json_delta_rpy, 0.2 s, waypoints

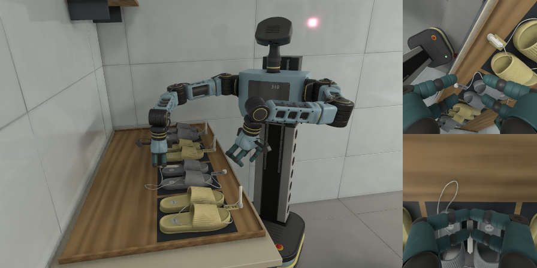R 592 -297 66, 6 -5 -100, -77 -64 -2, 0, tips 19 -7 108, 19 7 108, -19 9 109, -19 -8 109. L 530 43 145, -10 -24 -97, 93 -36 0, 36, tips 19 26 110, 19 -26 110, -19 -26 110, -19 26 110. Base. Camera 1342 364 599, -80 -48 -37, -51 86 -3

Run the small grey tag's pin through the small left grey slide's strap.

{"right": {"position": {"x": -34.0, "y": -19.0, "z": -18.3}, "rotation": {"roll": 0.4, "pitch": 1.2, "yaw": 0.0}, "thumb": {"thumb_x": 0.0, "thumb_y": 0.3, "thumb_z": -0.5}, "index": {"index_x": 0.0, "index_y": -0.5, "index_z": -1.3}, "middle": {"middle_x": 0.0, "middle_y": -2.0, "middle_z": -1.6}, "ring": {"ring_x": 0.0, "ring_y": 2.1, "ring_z": -1.7}}, "left": {"position": {"x": -0.1, "y": -0.3, "z": 0.4}, "thumb": {"thumb_x": 0.0, "thumb_y": 0.6, "thumb_z": 0.4}, "index": {"index_x": 0.0, "index_y": -1.0, "index_z": 0.5}, "middle": {"middle_x": 0.0, "middle_y": -0.7, "middle_z": 0.3}, "ring": {"ring_x": 0.0, "ring_y": 0.5, "ring_z": 0.2}}}
